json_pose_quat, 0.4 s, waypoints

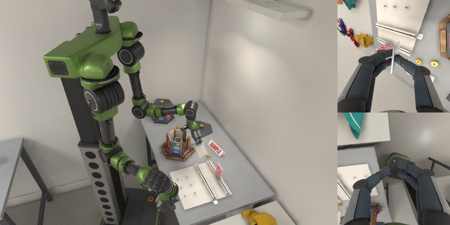R 341 -369 1057, -10 -4 -99, -90 -42 11, 16, tips 0 -17 145, 12 16 146, -12 16 147. L 496 72 1057, 37 -47 -80, -34 73 -59, 0, tips 0 8 144, 12 -7 146, -12 -6 146. Base. Camera 400 -908 2020, -7 80 -60, 100 10 1
{"right": {"position": [0.341, -0.369, 1.057], "rotation": [0.045, 0.842, -0.536, -0.033], "gripper": 0.016, "thumb": [0.000, -0.017, 0.145], "index": [0.012, 0.016, 0.146], "middle": [-0.012, 0.016, 0.147]}, "left": {"position": [0.496, 0.072, 1.057], "rotation": [0.131, -0.227, 0.921, -0.289], "gripper": 0.000, "thumb": [0.000, 0.008, 0.144], "index": [0.012, -0.007, 0.146], "middle": [-0.012, -0.006, 0.146]}, "base": [0.000, 0.000, 0.000]}

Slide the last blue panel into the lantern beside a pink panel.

{"right": {"position": [0.341, -0.369, 1.056]}, "left": {"position": [0.472, 0.126, 1.084], "rotation": [0.055, 0.069, 0.968, -0.236], "thumb": [0.000, -0.010, 0.134], "index": [0.012, 0.008, 0.139], "middle": [-0.012, 0.010, 0.137]}, "base": [0.000, 0.000, -0.001]}
